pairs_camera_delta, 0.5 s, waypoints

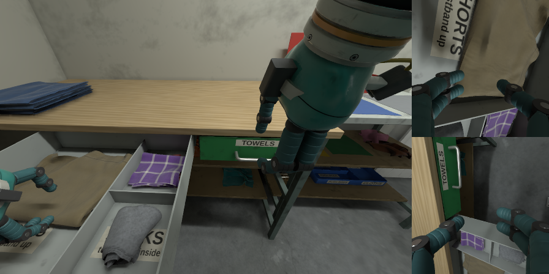R 97 9 235, -3 53 85, 2 85 -53, 46, tips 0 -32 145, 12 31 146, -12 31 146. L -336 139 305, -14 45 88, -15 -89 43, 46, tips 0 32 145, 12 -31 147, -12 -32 146. Base. Head 0 33. Camera 1055, 0 -84 -54

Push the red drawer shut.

R: position x=-1 y=+0 z=+0 grip=+1 thumb thumb_x=+0 thumb_y=+0 thumb_z=+0 index index_x=+0 index_y=+0 index_z=+0 middle middle_x=+0 middle_y=+0 middle_z=+0 | L: position x=+0 y=+0 z=+0 grip=+1 thumb thumb_x=+0 thumb_y=+0 thumb_z=+0 index index_x=+0 index_y=+0 index_z=+0 middle middle_x=+0 middle_y=+0 middle_z=+0 | base forward=-1 left=-27 turn_left=+0.1
